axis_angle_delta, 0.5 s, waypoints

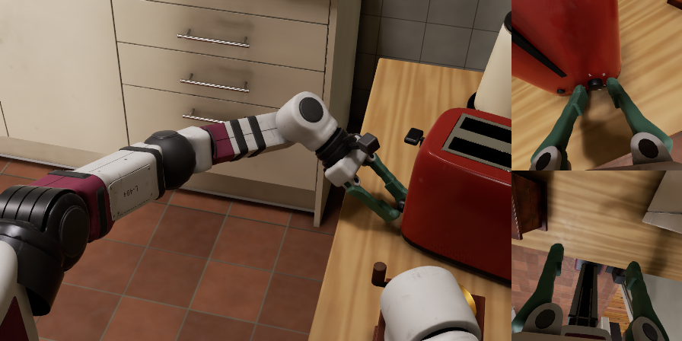R 523 61 206, 0 0 -100, 0 -100 0, 100. L 476 608 36, 80 -16 -58, -24 -97 -7, 33. Camera 485 -381 934, -18 74 -65, 97 25 1

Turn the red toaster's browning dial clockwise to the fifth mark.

right position: 0.0 0.0 0.0
left position: 0.0 -0.1 -0.1; rotation: -0.91 0.42 -0.03 1.8; gripper: 1.2
